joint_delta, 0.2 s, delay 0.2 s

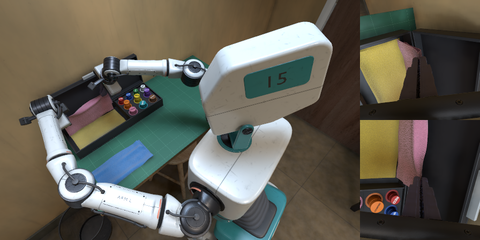R joints 106 -10 -99 33 -94 72 -36, 714 25 931, 55 2 -83, 82 -15 54, 3. L joints 105 29 -98 52 -79 64 -80, 735 224 922, 51 -22 -83, 82 -15 55, 2. Torso joints 199. Base. Camera -23 369 1646, 38 -48 -79, -79 -61 -2

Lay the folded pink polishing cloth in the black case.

R494512494530493492521503 L498503499508498496504498 B500500500
